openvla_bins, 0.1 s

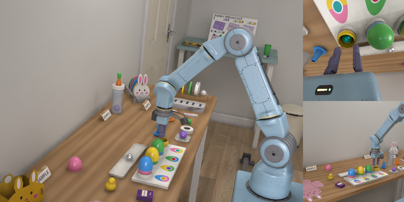R 38 134 1606, -10 93 34, -28 31 -91, 32. Base. Camera 750, 10 -93 -34

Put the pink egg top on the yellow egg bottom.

118 123 117 128 122 128 231 128 128 128
